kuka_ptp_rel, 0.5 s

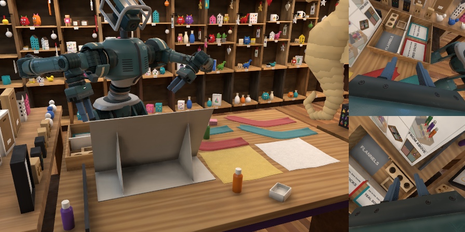R joints 113 87 -103 99 -85 83 -22, 430 -480 216, 26 9 -96, 55 -83 7, 37. L joints 76 30 -68 95 -63 75 -53, 418 -18 238, -30 -69 -66, -92 40 0, 50. Torso joints 345. Base. Camera 1345 -959 560, -66 68 -33, 72 70 -1

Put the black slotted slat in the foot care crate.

R: PTP_REL {A1 -3.23, A2 3.40, A3 -0.73, A4 2.76, A5 -6.67, A6 -8.68, A7 17.95}
R: GRIP(34.0)
